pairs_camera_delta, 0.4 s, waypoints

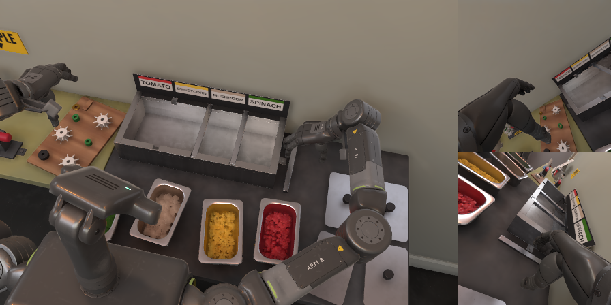R 215 9 1203, -1 55 84, -96 -23 14, 80, tips 15 0 125, 23 94 125, 7 95 126, -10 41 66, -21 39 59. L -386 -124 992, 5 32 95, -22 93 -30, 96, tips 15 12 123, 21 -106 124, 4 -106 125, -13 -107 122, -28 -104 102. Base. Camera 1077, 1 -55 -84

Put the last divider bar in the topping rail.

R: position x=+1 y=+11 z=+16 rotation rx=+0.1 ry=+0.3 rz=+0.3 thumb thumb_x=+0 thumb_y=+0 thumb_z=+0 index index_x=+0 index_y=+0 index_z=+0 middle middle_x=+0 middle_y=+0 middle_z=+0 ring ring_x=+0 ring_y=+0 ring_z=+0 little little_x=+1 little_y=+0 little_z=+0 | L: position x=+0 y=+0 z=+0 rotation rx=+0.1 ry=+0.0 rz=+0.0
